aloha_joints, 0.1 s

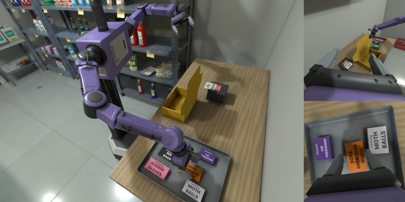R joints 73 58 87 62 66 53 10, 644 -510 36, 43 -11 -90, -25 -97 0, 68. L joints 152 78 38 120 -20 -35 118, 510 174 414, 48 -83 -29, -86 -38 -35, 94. Torso joints 815. Base. Camera 622 -821 739, -27 68 -68, 95 28 -10
[2.657, 1.362, 0.671, 2.103, -0.355, -0.603, 2.057, 1.00, 1.269, 1.018, 1.519, 1.076, 1.145, 0.926, 0.170, 0.72, 0.815, 0.000, 0.000, 0.000]

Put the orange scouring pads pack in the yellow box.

[2.658, 1.362, 0.671, 2.103, -0.354, -0.603, 2.057, 1.00, 1.245, 0.975, 1.524, 1.003, 1.174, 0.895, 0.145, 0.72, 0.815, 0.000, 0.000, 0.000]
